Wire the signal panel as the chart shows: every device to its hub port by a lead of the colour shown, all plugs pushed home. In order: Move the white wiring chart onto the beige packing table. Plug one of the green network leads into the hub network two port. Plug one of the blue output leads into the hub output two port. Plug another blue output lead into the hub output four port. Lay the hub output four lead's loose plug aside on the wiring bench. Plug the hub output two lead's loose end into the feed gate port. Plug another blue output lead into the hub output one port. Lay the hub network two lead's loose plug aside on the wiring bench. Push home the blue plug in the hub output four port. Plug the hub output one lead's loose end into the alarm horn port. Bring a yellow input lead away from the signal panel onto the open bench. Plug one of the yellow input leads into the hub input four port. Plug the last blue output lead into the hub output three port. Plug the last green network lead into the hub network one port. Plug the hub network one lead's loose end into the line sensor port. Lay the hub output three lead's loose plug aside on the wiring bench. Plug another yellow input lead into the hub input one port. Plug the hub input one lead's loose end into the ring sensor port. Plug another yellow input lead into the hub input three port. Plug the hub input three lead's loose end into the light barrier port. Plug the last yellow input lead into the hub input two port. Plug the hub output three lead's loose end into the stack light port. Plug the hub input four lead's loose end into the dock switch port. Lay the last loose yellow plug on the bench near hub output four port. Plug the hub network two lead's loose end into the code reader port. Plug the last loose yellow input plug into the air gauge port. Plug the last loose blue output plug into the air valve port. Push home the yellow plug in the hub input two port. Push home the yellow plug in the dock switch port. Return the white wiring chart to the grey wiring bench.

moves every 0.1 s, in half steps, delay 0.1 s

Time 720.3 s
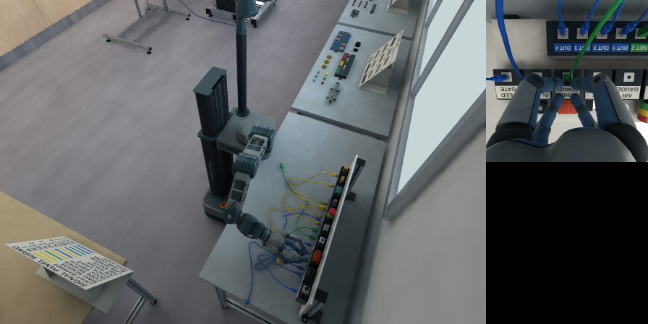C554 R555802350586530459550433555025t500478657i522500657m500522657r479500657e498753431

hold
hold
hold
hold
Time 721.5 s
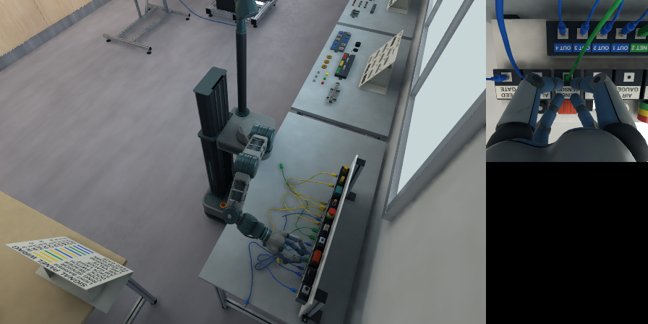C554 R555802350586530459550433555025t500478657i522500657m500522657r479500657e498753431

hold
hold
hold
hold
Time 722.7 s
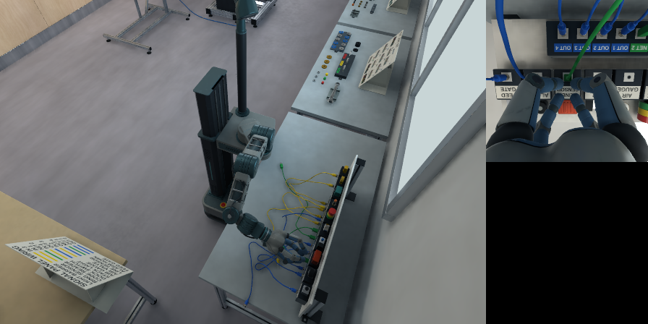C554 R555802350586530459550433555025t500478657i522500657m500522657r479500657e498753431

hold
hold
hold
hold
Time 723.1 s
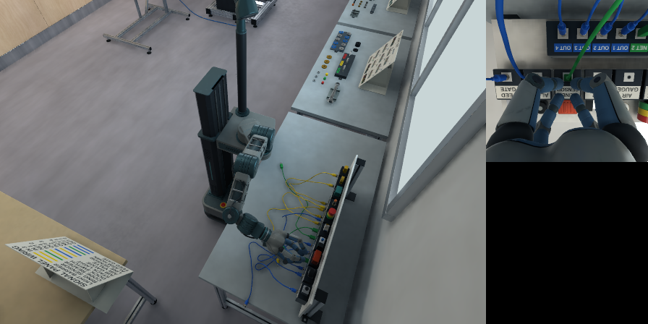C554 R555802350586530459550433555025t500478657i522500657m500522657r479500657e498753431

hold
hold
hold
hold
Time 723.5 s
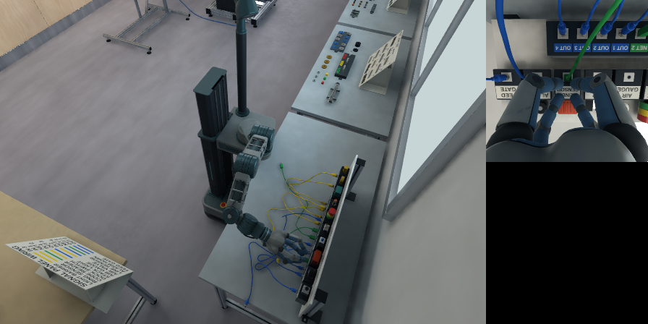C554 R555802350586530459550433555025t500478657i522500657m500522657r479500657e498753431

hold
hold
hold
hold
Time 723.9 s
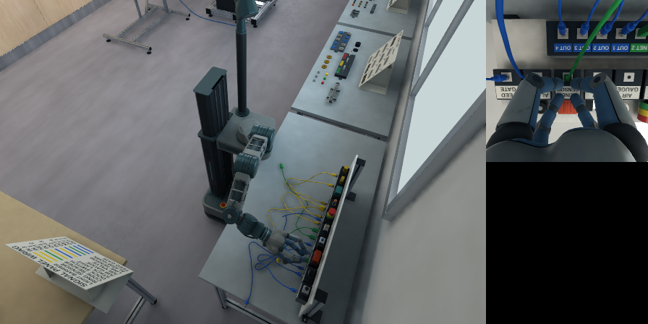C554 R555802350586530459550433555025t500478657i522500657m500522657r479500657e498753431

R496494503t500496500i504500500m500504500r495500500
R491486505
R477470511502500505500
R465458521505498509500
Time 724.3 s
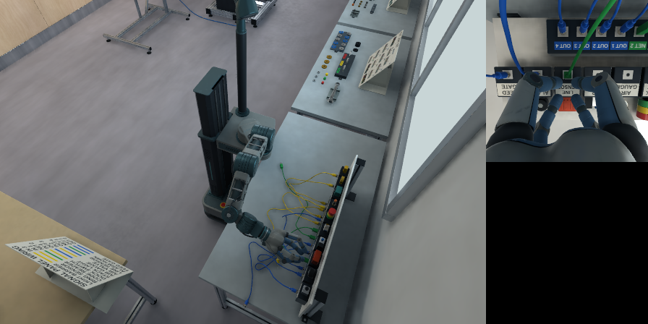C554 R554801351586531459550433555031t500475657i525500657m500525657r475500657e498752431

R461454548508496515500
R465456572509496522500
R479464592512492526500
R491476600512488526500
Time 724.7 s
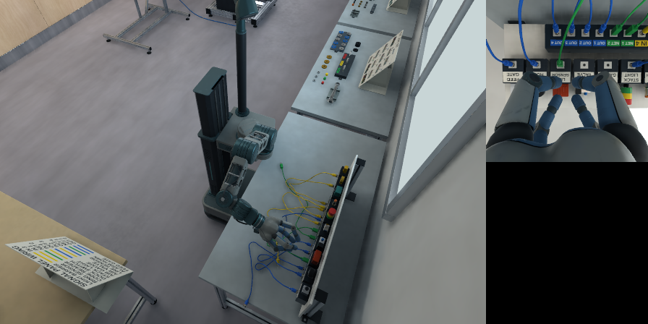C554 R546791362582544462558437552033t500474657i526500657m500526657r474500657e497739440

R497488603512484526500
R502492606510482525500
R504494606508480524500
R505498605507480521500
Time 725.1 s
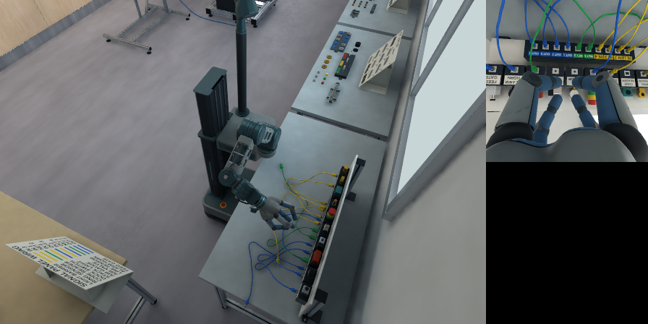C554 R545789385576560474563444554033t500474657i526500657m500526657r474500657e504725455

R505500605506476516500
R506500605504472511500
R504502597503468508500
R504504587503464508500
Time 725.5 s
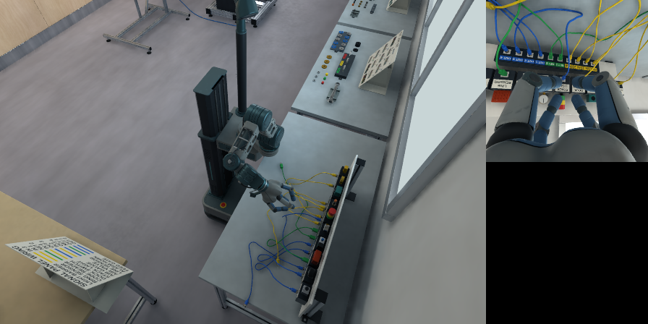C554 R546789407572568488559449563033t500474657i526500657m500526657r474500657e510718467

R503506575503460508500e499486506
R505506567502460505500e494484499
R501506561502460505500e493488496
R504506560500460504500e495492497
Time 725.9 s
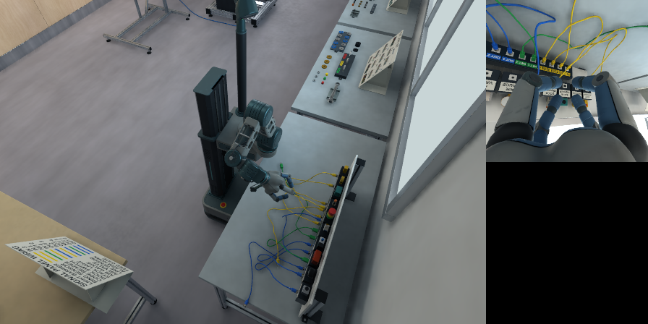C554 R546790423569572507542451576033t500474657i526500657m500526657r474500657e511714471

R504508555500460504500e497494496
R502510555501462503500
R505510554501462503500
R507512554499462502500
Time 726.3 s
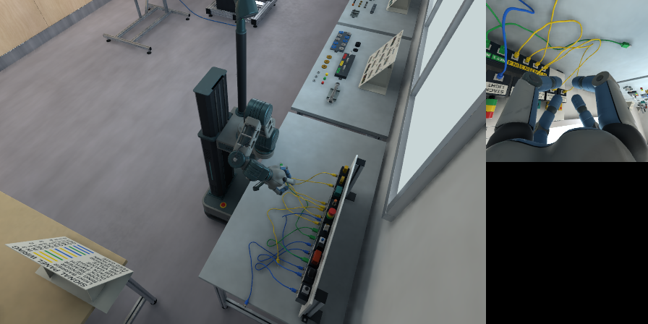C554 R547792436563574526521452585033t500474657i526500657m500526657r474500657e511713471

R507514554499462502500
R504516555500464500500
R505518558500462500500
R505520558501462503500
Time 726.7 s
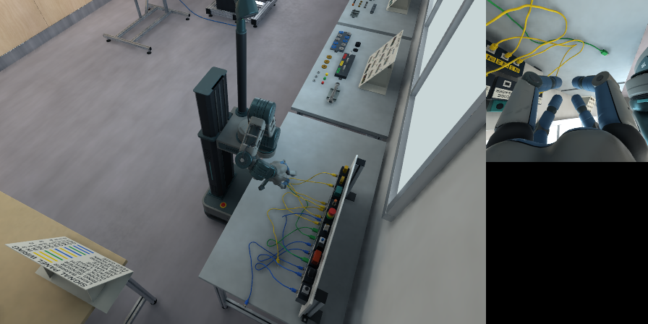C554 R548795448553574541496453588033t500474657i526500657m500526657r474500657e515712472

R506522556501462503500
R508524553500464500500
R507526550500464500500
R507526550499462502500
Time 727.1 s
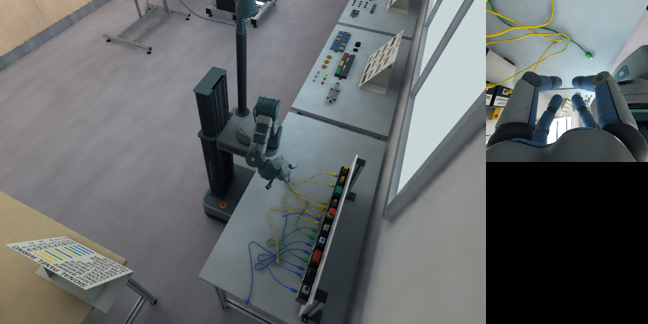C554 R549800461540574555473453584033t500474657i526500657m500526657r474500657e521712475

R508524548499464502500
R507524546499466502500e512492512
R506526543499466502500e488492497
R504530542499466502500e478494487
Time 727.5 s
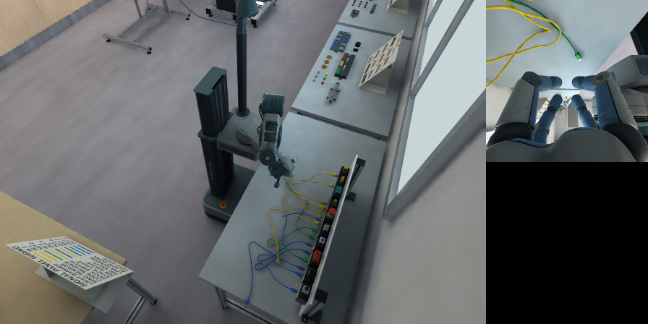C554 R550806471523574563452452574033t500474657i526500657m500526657r474500657e526711479

R504534546498466499500e479500479
R505540554498464499500e487504472
R504550555498464499500e500508464
R501560556498466499500e513514460
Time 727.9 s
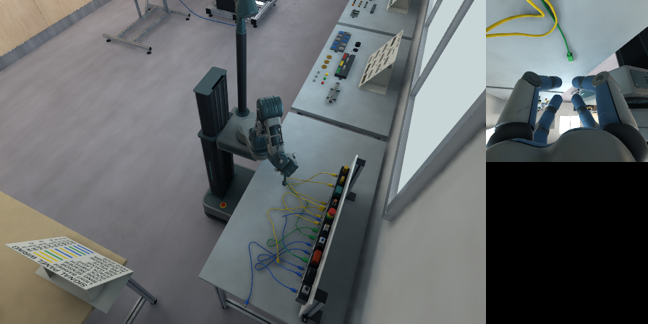C554 R550814482506574567434453559033t500474657i526500657m500526658r474500657e522711474

R500562555496470498500e524520465
R497560547494476499500e527520476
R495548533494486499500e522516486
R497524516496494498500e510508498
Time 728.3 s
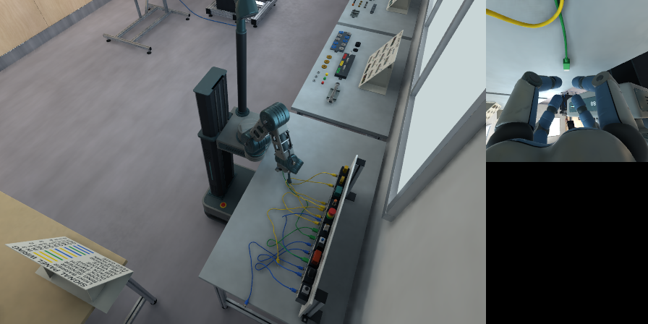C554 R549828492492576565424454545033t500474657i526500657m500526658r474500657e527715466

Re499500502
hold
hold
R502512501513502502500
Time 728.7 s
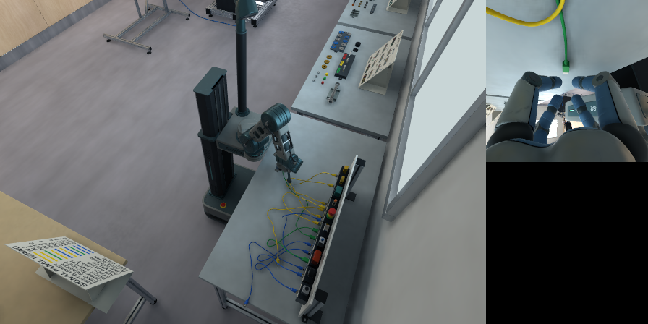C554 R549829493492577564423455544033t500474657i526500657m500526658r474500657e529716465

R503526504527504504500
R503532499531504504500
R500530500530504503500
R499528502520502501500
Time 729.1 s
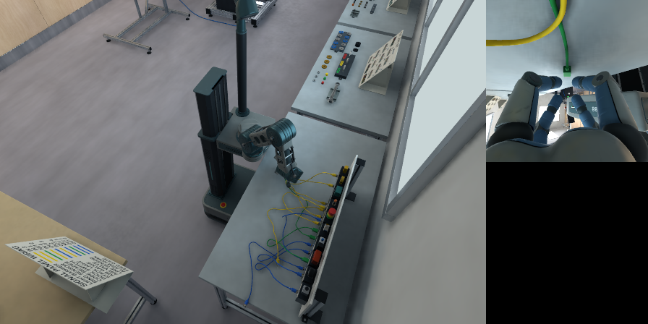C554 R549834494491564577425445537033t500474657i526500657m500526658r474500657e534725453

R501528503
R499518502
R500510500t500505500i496500500m500495500r505500500
hold
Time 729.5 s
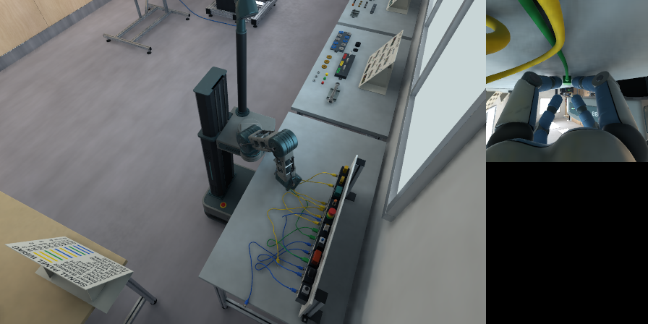C554 R549839495491559581425443534033t500474657i526500657m500526658r474500657e537734446

R501504498t500505500i496500500m500495500r505500500
R499504497t500501500i501500500m500495500r505500500
R499504497t500501500i499500500m500499500r501500500
R501504498t500504498i495500498m500495498r505500498
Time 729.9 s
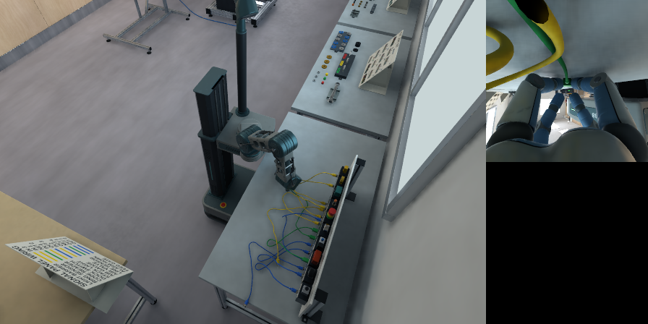C554 R549840494492559580425443534022t500479658i523500657m500520658r480500658e536735446

Rt500507496i491500496m500492495r508500495
Rt500508496i489500495m500490494r510500494
hold
Rm500496498r504500498
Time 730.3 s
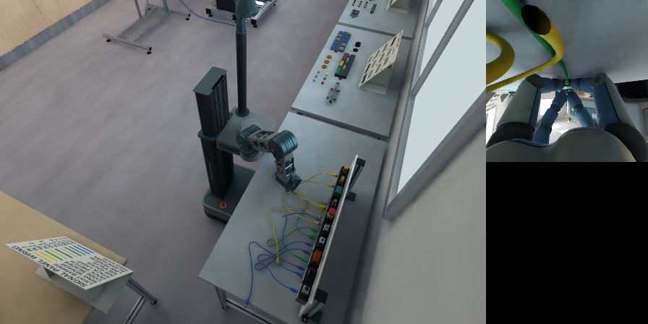C554 R550840494492559580425443534013t500480657i521500656m500512653r488500653e537735445

hold
R500500500
R500498500
R500496500e489502504
R500494500e487502505
R498490499e491498505
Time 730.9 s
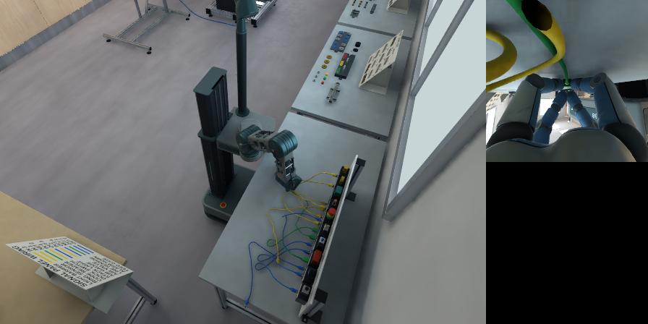C554 R550840494492559580425443534012t500480657i521500656m500511653r488500653e536735446

R496482500e482490509
R490472497500502500500e465484512
R475458488500506500500e443476512
R464452473500510500500e426468511
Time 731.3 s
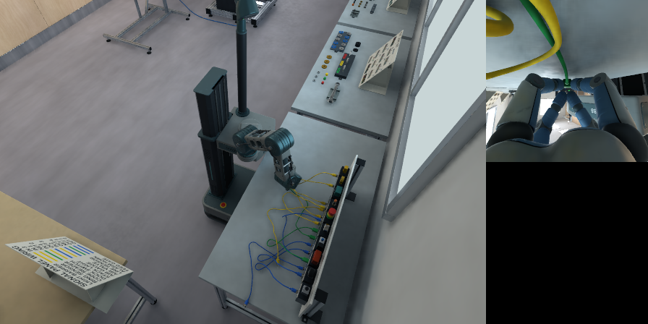C554 R549836494492559580425443534012t500480657i521500656m500511653r488500653e531733448

R453454455497518501500
R447458441497526501500
R447460434497532501500
R454460431498536499500
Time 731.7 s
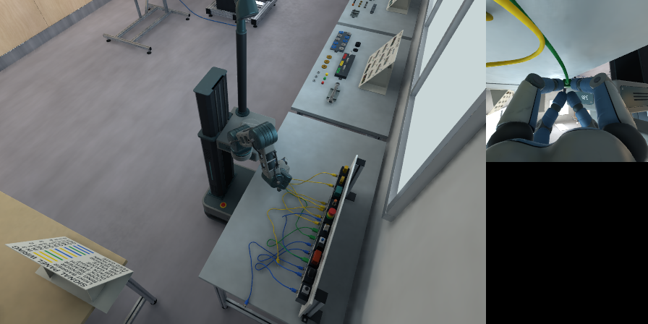C554 R539826485503561579431444545012t500480657i521500656m500511653r488500653e512726450

R464458436500536500500
R473458440500536500500
R485460448500536500500
R493460454502538501500
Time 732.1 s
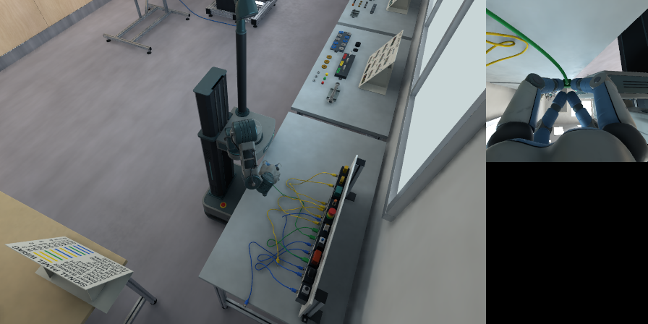C554 R532817471524562575445445563012t500480657i521500656m500511653r488500653e495721452

R500462460502538501500
R505464462500538500500
R510464467501538498500
R514466467501538498500
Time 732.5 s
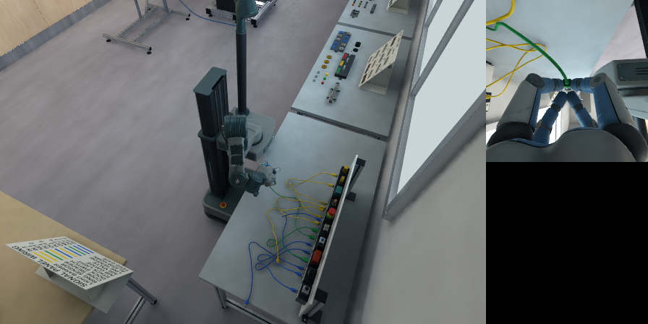C554 R532809461543562565465445576012t500480657i521500656m500511653r488500653e486718456

R518468469503538499500
R520468472503538499500
R522472473501538498500
R525476477501536498500
